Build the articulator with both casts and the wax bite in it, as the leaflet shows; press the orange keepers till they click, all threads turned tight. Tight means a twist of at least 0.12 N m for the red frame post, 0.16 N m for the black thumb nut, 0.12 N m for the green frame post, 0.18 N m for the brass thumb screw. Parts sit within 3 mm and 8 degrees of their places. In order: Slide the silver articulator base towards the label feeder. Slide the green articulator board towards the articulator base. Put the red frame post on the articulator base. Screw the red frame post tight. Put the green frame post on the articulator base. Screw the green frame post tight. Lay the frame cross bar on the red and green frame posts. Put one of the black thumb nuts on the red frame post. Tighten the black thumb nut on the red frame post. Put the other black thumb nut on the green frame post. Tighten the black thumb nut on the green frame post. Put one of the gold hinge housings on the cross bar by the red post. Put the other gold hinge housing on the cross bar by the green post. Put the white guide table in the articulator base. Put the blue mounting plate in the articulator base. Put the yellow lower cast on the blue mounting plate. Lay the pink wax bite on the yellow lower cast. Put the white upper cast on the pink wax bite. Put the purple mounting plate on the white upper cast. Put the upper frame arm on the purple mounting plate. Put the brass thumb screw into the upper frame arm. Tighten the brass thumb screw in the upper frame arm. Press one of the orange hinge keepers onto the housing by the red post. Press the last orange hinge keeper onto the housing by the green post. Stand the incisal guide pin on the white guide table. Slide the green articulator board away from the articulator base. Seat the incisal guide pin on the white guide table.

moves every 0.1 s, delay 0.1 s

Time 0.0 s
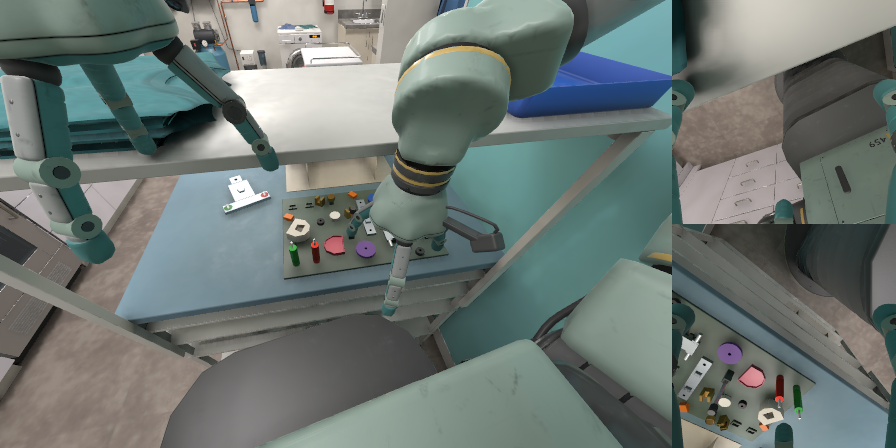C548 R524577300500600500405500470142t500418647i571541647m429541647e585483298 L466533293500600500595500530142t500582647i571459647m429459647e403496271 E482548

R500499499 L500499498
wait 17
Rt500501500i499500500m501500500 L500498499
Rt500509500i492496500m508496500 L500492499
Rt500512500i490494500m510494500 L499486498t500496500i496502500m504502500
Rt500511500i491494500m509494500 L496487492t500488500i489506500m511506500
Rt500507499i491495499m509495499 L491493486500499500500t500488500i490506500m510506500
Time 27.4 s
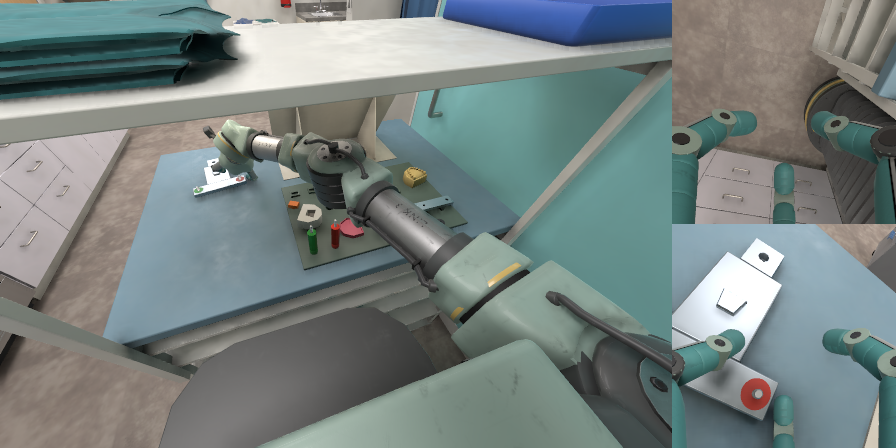C548 R424607406461568562587505550069t500457647i537521647m463521647e505558328 L358580258500600500545500589050t500533647i529484647m471484647e361552195 E482548

R521473471470520522500
R525470463463518525500
R528469458459512526500
R533469456459503526500
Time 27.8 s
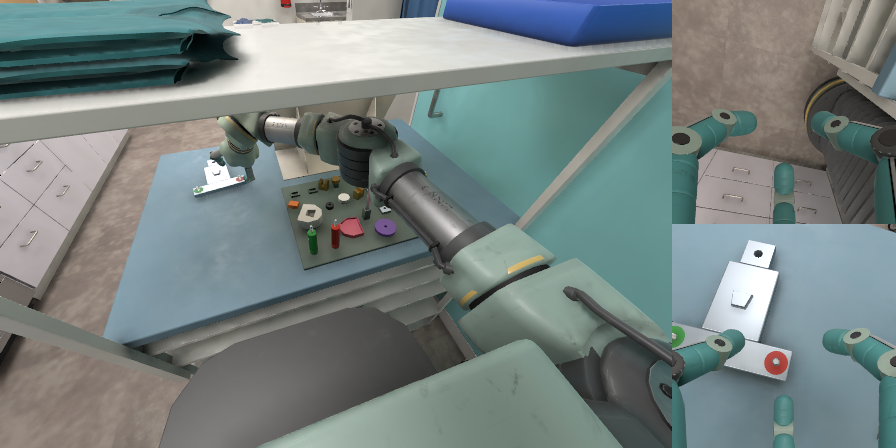C548 R430599397456576549590536525069t500457647i537521647m463521647e518551335 L358580258500600500545500589050t500533647i529484647m471484647e361552195 E482548

R540468458463494526500
R550471468472486524500
R558475480483480522500
R565483492494477518500
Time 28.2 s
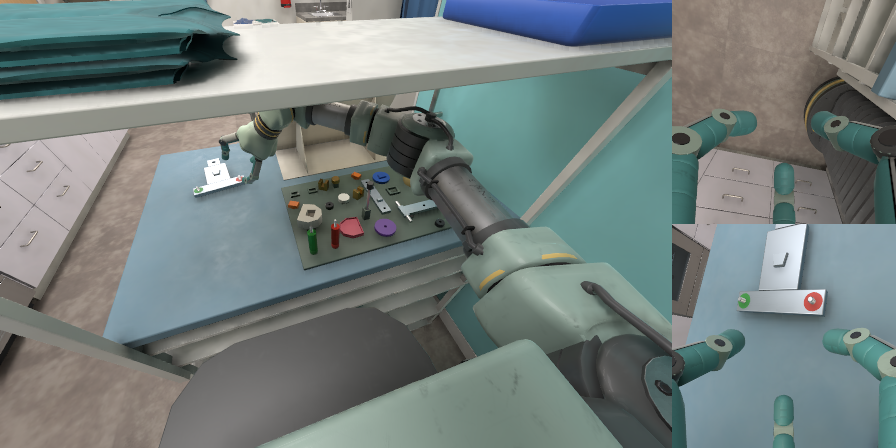C548 R441590383434574515575566504070t500457647i537521647m463521647e542554341 L358580258500600500545500589050t500533647i529484647m471484647e361553195 E482548

R567490501503477515500
R569495506510477512500
R569497507514478510500
R569496506515480510500
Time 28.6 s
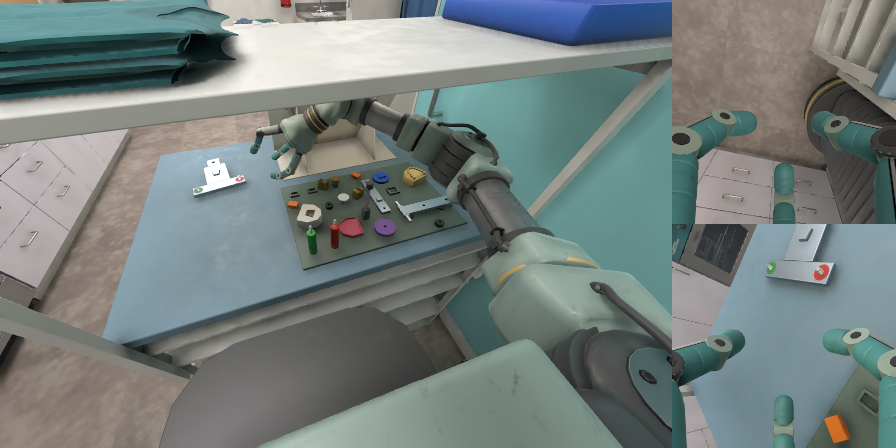C548 R462585381421561495559578520070t500457647i537521647m463521647e563562341 L358580258500600500545500589050t500533647i529484647m471484647e361553195 E482548

R569494502515481509500
R568491498513483509500
R567488493512484508500
R566487489509485506500
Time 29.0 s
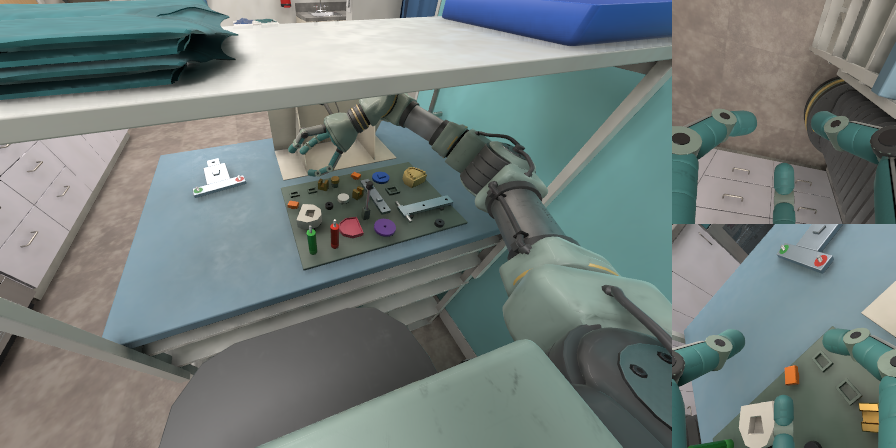C548 R484583383417554487543578545070t500457647i537521647m463521647e579565338 L358580258500600500545500589050t500533647i529484647m471484647e361553195 E482548

R566488486507486504500
R566492484504488500500
R566498484502489496500
R565505485500491490500
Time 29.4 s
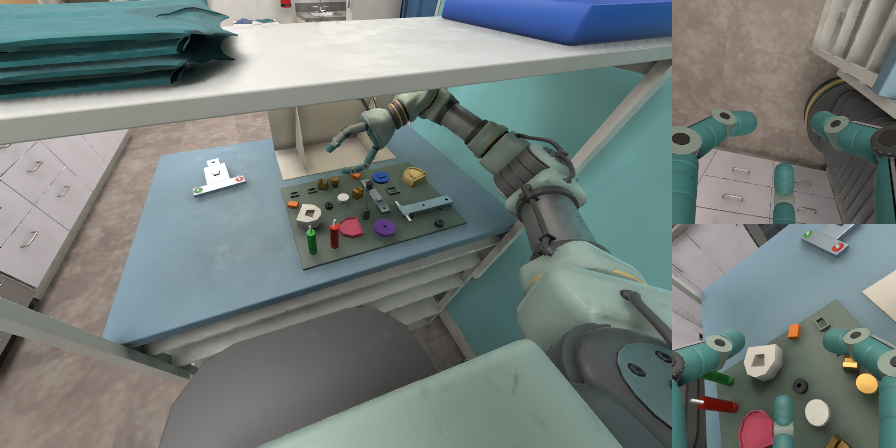C548 R506580379416551478531575558070t500457647i537521647m463521647e592564333 L358580258500600500545500589050t500533647i529484647m471484647e361553195 E482548

R563511486499492485500
R562517489498494480500
R561522491497495477500
R560524494497497474500
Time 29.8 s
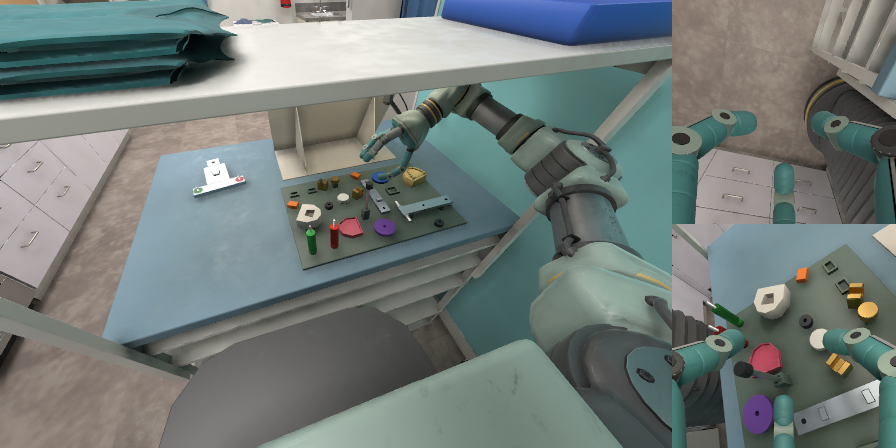C548 R527583374427562471535571561070t500457647i537521647m463521647e601559328 L358580258500600500545500589050t500533647i529484647m471484647e361553195 E482548

R560525497497498472500
R560524500497500471500
R561523503498501470500
R561522506499503469500
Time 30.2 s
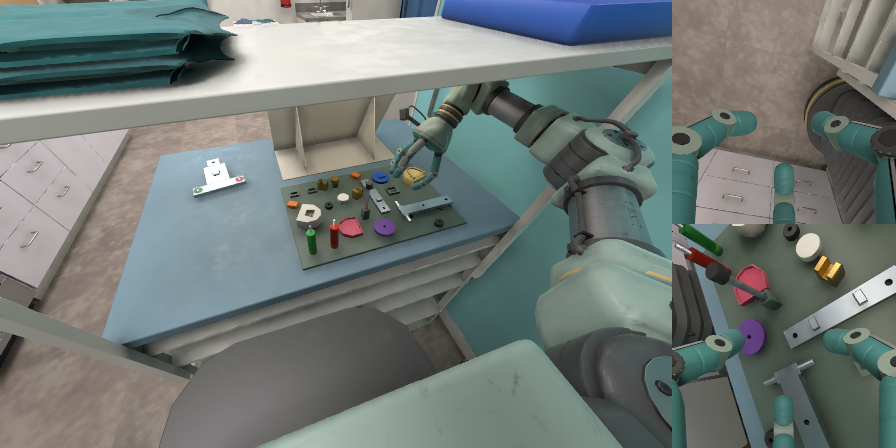C548 R548592373449579467554560560070t500457647i537521647m463521647e604552327 L358580258500600500545500589050t500533647i529484647m471484647e361553195 E482548

R560520510501505469500
R559519516503509470500
R555518523506513472500
R543520533510519479500
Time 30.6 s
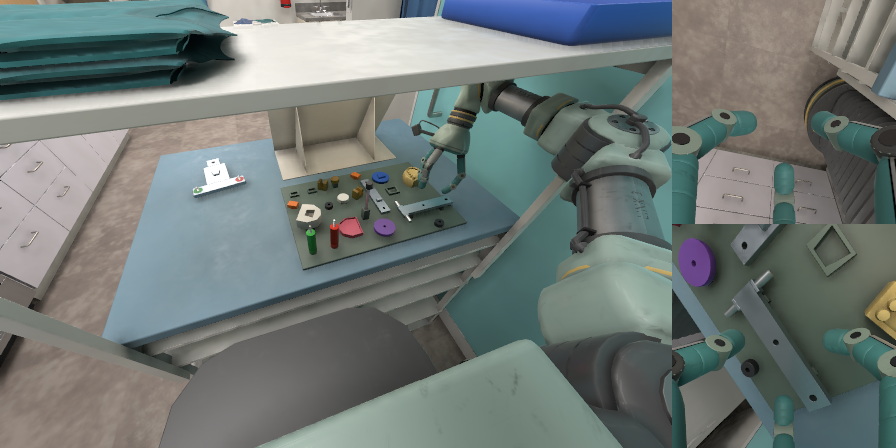C548 R569600376477592468574538556070t500457647i537521647m463521647e603547327 L358580258500600500545500589050t500533647i529484647m471484647e361553195 E482548

R528520541514523487500
R510517540514523497500
R497512533513519504500
R492506521509512506500
